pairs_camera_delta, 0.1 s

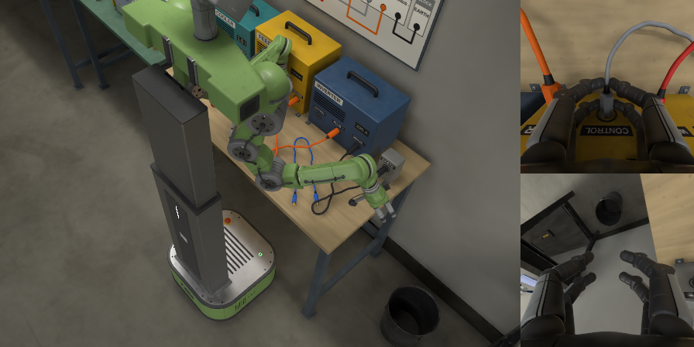R 434 134 1602, 47 60 65, -22 -63 74, 36, tips 18 -26 147, 18 26 146, -18 26 146, -18 -26 146. L 79 -361 2045, -2 59 81, -66 -62 44, 2, tips 19 8 146, 18 -10 146, -18 -15 145, -18 14 145. Base. Camera 2337, 1 -59 -81

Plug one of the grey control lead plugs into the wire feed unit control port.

R: position x=+0 y=+0 z=+0 grip=-1 thumb thumb_x=+0 thumb_y=-1 thumb_z=-1 index index_x=+0 index_y=+0 index_z=+0 middle middle_x=+0 middle_y=+0 middle_z=+0 ring ring_x=+0 ring_y=+0 ring_z=+0 | L: position x=+0 y=-1 z=-1 rotation rx=+0.0 ry=-0.1 rz=+0.0 grip=+18 thumb thumb_x=+0 thumb_y=+16 thumb_z=+1 index index_x=+0 index_y=-13 index_z=+1 middle middle_x=+0 middle_y=-9 middle_z=+1 ring ring_x=+0 ring_y=+9 ring_z=+1 | base forward=+0 left=+0 turn_left=+0.0
